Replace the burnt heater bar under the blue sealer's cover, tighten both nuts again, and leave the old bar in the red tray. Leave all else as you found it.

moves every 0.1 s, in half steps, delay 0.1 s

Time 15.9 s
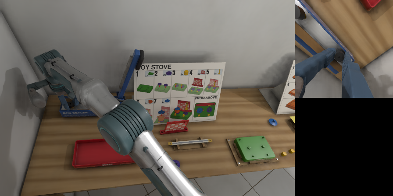C551 R426669367500600500425500434024e497593303

R512498492500414500500
R515498492500394500500
R516498495502384499500
R516498498502382499500
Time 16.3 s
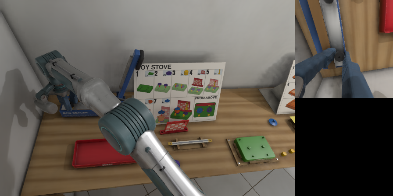C551 R428669366500600500486500401024e498591302

R516498502502382500500
R516498503502384500500
R515498506502384501500
R513498509502384501500
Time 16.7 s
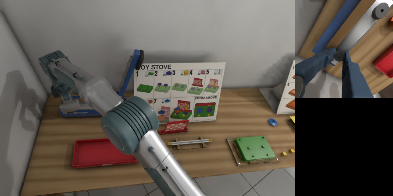C551 R431669366500600499565499424024e499589303

R511498512503384500500
R507498512503386500500
R505498511503404501500
R502498510502426502500
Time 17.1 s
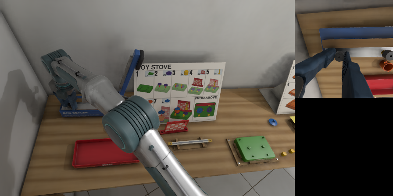C551 R432669368501600499600499494024e500590304

R502498506502458502500
hold
hold
hold
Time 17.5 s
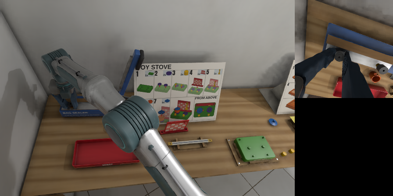C551 R432669369501600499599499513024e500590304

R502498502502500502510
R502498502502500502507
hold
R500498500500502500500
R503496496500516500500
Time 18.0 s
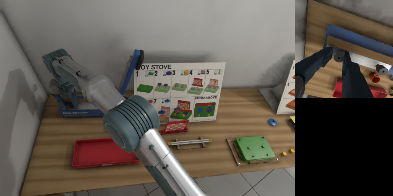C551 R432669370500600500599500513031e500590304

R505494493500542500500
R505492488500572500500
R502494486500598500500
R498496486500612500500
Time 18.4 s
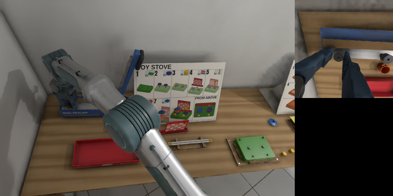C551 R432668368500600500594500466031e500588303

R495498487500616500500
R491498489498616501500
R489496491499616501500
R488496492500616500500
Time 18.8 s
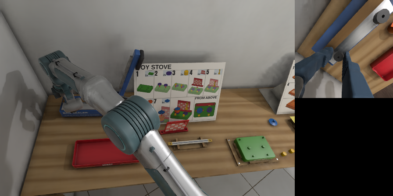C551 R430668366500600500537500407031e499588302

R487498495500616500500
R488500500498616500500
R488500505498616500500
R491502506500606500500
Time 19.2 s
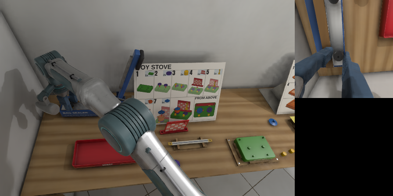C551 R427669366501600500455500411031e497592303

R496498504501588502500
R501498504500558503485
R503498503499526501500
hold
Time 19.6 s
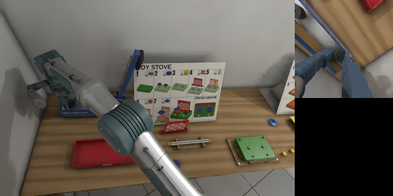C551 R426669367500600500420500440024e497594303

R501498498500500500500
R502498497500486500500
R505498496500458500500
R509498495502428501500
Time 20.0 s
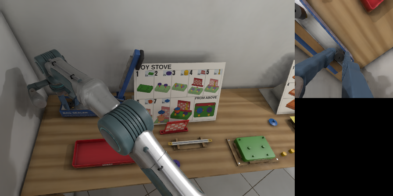C551 R427669367500600499429500430024e497593303

R511498494503404500500
R514498495502388499500
R514498497502384499500
R515498501502384500500
